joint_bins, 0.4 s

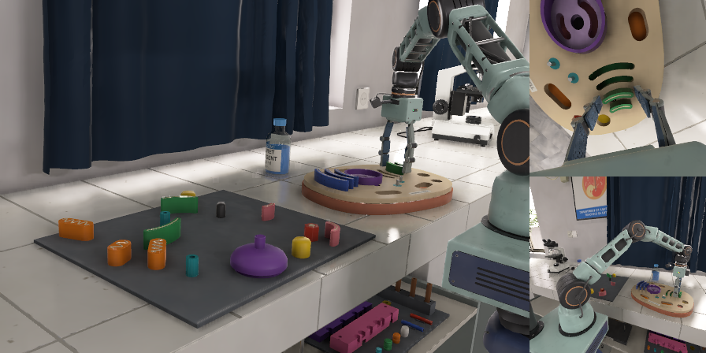R joints 32 50 -18 65 15 67 -124, 498 -417 67, 0 0 -100, 96 -28 0, 73. Torso joints 437. Base. Camera -204 952 400, 63 -73 -25, -75 -66 5

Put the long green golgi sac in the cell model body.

114 114 123 138 128 133 157 135 128 128 128 128
